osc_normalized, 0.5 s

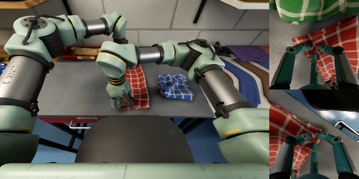R 347 63 797, 0 0 -100, -3 100 0, 22, tips 0 -19 147, 16 9 147, -16 9 147. L 599 76 798, 0 0 -100, 22 -97 0, 23, tips 0 20 147, 18 -9 147, -17 -10 147. Base. Head 0 52. Camera 102 1 1204, 62 0 -79, 0 -100 0

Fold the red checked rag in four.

[-0.005, 0.003, 0.000, 0.000, 0.000, 0.000, 0.55, 0.000, -0.021, -0.008, 0.023, 0.012, -0.002, -0.018, 0.017, 0.006, 0.001, 0.001, -0.018, 0.000, 0.000, 0.000, 0.59, 0.000, 0.020, 0.001, 0.013, -0.015, -0.002, -0.015, -0.004, -0.002, 0.000, 0.000, 0.000, 0.000, 0.000]
